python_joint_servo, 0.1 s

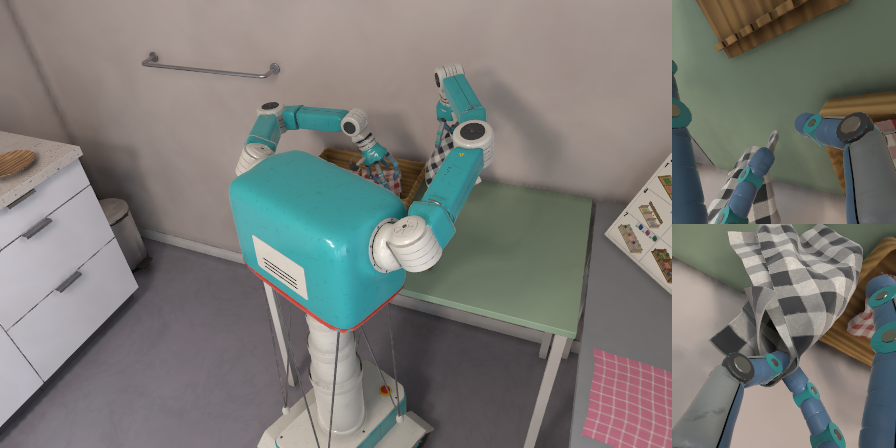R joints 107 17 -73 47 93 -82 -43, 604 20 297, 30 15 -94, -12 99 12, 0, tips 0 -4 122, 76 0 122, 0 6 121, -75 0 122. L joints 69 61 -59 121 87 -64 26, 423 122 166, 16 -47 -87, -64 62 -46, 26, tips 0 20 123, 93 0 111, 0 -20 123, -94 0 111. Torso joints 422. Base. Camera -613 -785 1095, 51 59 -62, 70 -71 -9
right.servo_j([1.876, 0.305, -1.272, 0.820, 1.615, -1.432, -0.748])
right.gripper.move(0.000)
right.move_thumb(0.000, -0.004, 0.122)
right.move_index(0.076, 0.000, 0.122)
right.move_middle(0.000, 0.006, 0.121)
right.move_ring(-0.075, 0.000, 0.122)
left.servo_j([1.197, 1.063, -1.029, 2.114, 1.512, -1.122, 0.455])
left.gripper.move(0.026)
left.move_thumb(0.000, 0.020, 0.123)
left.move_index(0.093, 0.000, 0.111)
left.move_middle(0.000, -0.020, 0.123)
left.move_ring(-0.094, 0.000, 0.111)
torso.move(0.422)
base.move(0.000, 0.000, 0.000)

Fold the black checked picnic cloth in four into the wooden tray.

right.servo_j([1.874, 0.318, -1.271, 0.848, 1.613, -1.433, -0.732])
right.move_thumb(0.000, 0.012, 0.111)
right.move_index(0.075, 0.000, 0.121)
right.move_middle(0.000, -0.014, 0.107)
left.servo_j([1.195, 1.064, -1.026, 2.109, 1.522, -1.121, 0.448])
left.gripper.move(0.038)
left.move_thumb(0.000, 0.028, 0.123)
left.move_index(0.096, 0.000, 0.108)
left.move_middle(0.000, -0.028, 0.123)
left.move_ring(-0.097, 0.000, 0.108)
